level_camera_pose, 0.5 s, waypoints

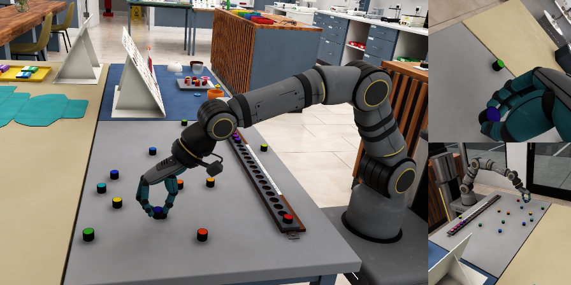R -81 428 640, -1 100 0, -99 -1 -14, 14, tips 12 25 104, 20 52 106, 5 51 105. Base. Camera 1280, 3 40 92, 100 -7 0
R480607410499600500401499486014t500500500i500500500m500500500 B500500500

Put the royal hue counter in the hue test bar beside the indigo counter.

R493605440500600500400500490000t502513497i499493498m500496499
